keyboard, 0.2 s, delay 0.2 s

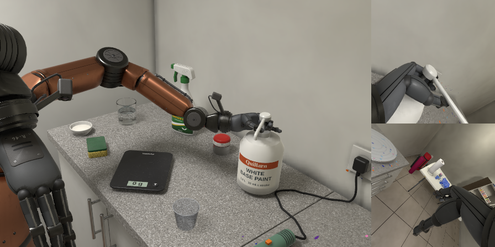R -157 311 350, 0 100 0, 60 0 -80, 81, tips 13 -10 103, 18 89 104, 3 90 105, -11 90 102. L 239 478 933, 63 -7 -77, -77 -9 -63, 26, tips 10 1 104, 16 -41 99, 5 -34 92, -11 -82 102. Camera 1575, 1 45 89, 100 -1 0

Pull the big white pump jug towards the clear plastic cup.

L> a21 f2 s6 e1
